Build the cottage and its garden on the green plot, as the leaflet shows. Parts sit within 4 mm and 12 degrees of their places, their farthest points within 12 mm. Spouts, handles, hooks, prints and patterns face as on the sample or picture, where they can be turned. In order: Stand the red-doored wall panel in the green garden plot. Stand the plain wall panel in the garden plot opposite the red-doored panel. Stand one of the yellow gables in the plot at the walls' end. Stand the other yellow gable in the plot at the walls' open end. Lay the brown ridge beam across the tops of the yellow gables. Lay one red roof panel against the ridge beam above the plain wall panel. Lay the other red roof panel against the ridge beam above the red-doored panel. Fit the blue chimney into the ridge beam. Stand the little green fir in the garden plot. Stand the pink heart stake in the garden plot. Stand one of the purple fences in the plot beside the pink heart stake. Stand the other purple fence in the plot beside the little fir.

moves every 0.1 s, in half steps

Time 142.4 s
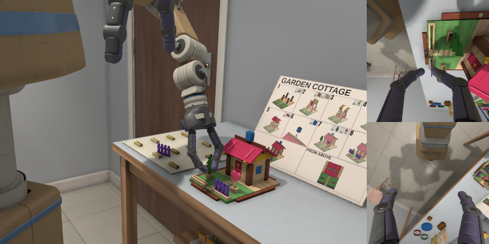C516 R489509358500600500534500594126t500426646i500574647e450427321 L517589460520591463581505558013t500515646i500486647e484487522

L440492551529488520500
L435498558529490520500
L434500572530490522500
L444502578529490520500
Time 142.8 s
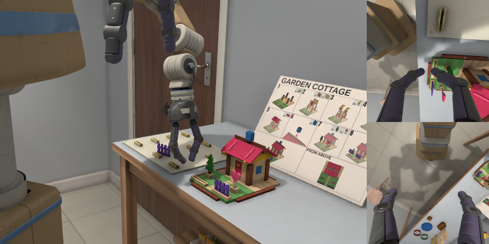C516 R489509358500600500534500594126t500426646i500574647e450427321 L504589474509598484576504565013t500515646i500486647e482484524

L452502577527490520500
L463502572525490521500
L472500568524490523500
L474500567526488525500e523500484
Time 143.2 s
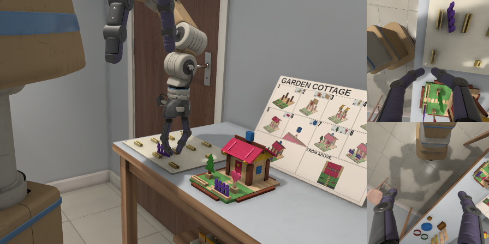C516 R489509358500600500534500594126t500426646i500574647e450427321 L496590490493600502570503572013t500515646i500486647e482483524

L477502571526488525500
L480502574526488525500
L480502574526490525500
L482500574524490523500
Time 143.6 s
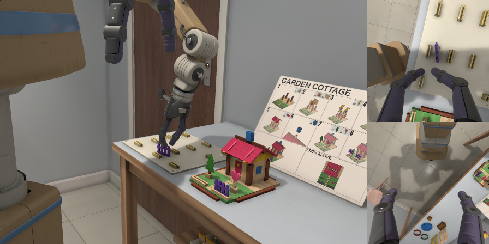C516 R489509358500600500534500594126t500426646i500574647e450427321 L491591507475595519563501578013t500515646i500486647e486484521

L487500558519492518500
L490498539513496513500
L494498518508498506500
hold
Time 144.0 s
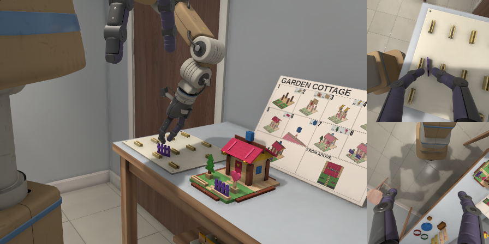C516 R489509358500600500534500594126t500426646i500574647e450427321 L490591515466591525560500580013t500515646i500486647e488486519

hold
hold
hold
L496502501
L495510503
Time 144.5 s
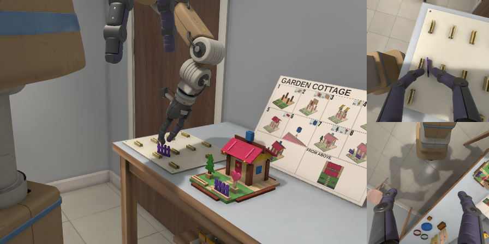C516 R489509358500600500534500594126t500426646i500574647e450427321 L490592515466591525560500580013t500515646i500486647e488486519

L494518501
L496522499
L498518498
L500512498
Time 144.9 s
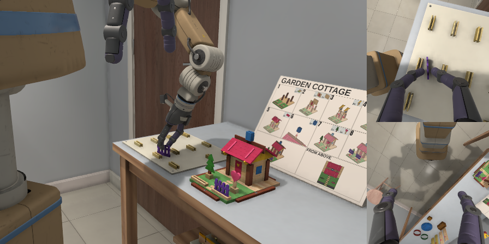C516 R489509358500600500534500594126t500426646i500574647e450427321 L489596515466591525560500580013t500515646i500486647e489489517

L498506498
hold
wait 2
Lt500495500i500505500
hold
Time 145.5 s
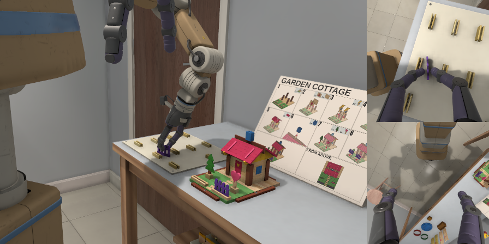C516 R489509358500600500534500594126t500426646i500574647e450427321 L489597515466591525560500580009t500513646i500487647e490489516

Lt500495500i500505500
Lt500495500i500506500
Lt500495500i500505500
Lt500499499i500502499
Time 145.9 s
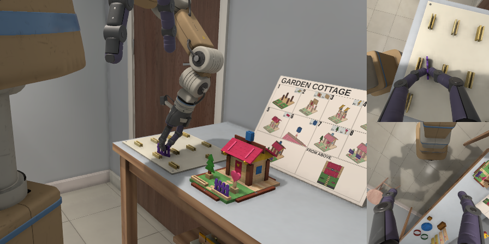C516 R489509358500600500534500594126t500426646i500574647e450427321 L489597515466591525560500580001t500508647i500491648e490489516

Lt500490494i500517491
Lt500480488i500531480
Lt500473483i500538472
Li500537474
